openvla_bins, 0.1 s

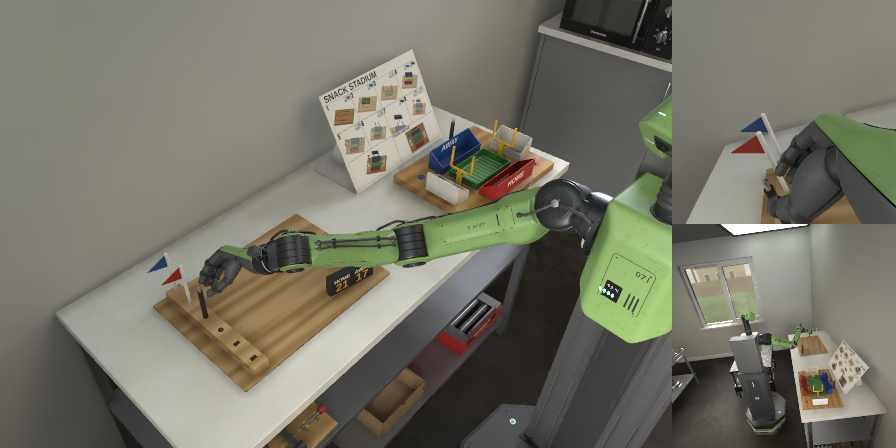R -277 133 1276, -67 73 15, -48 -58 66, 23, tips 15 28 125, 21 65 125, 4 66 126, -12 65 122. Base. Camera 1917, 0 -76 -65

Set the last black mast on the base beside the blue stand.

124 132 129 128 126 126 61 128 128 128 128 128 128 128 128 128 128 128 128 128 128 128
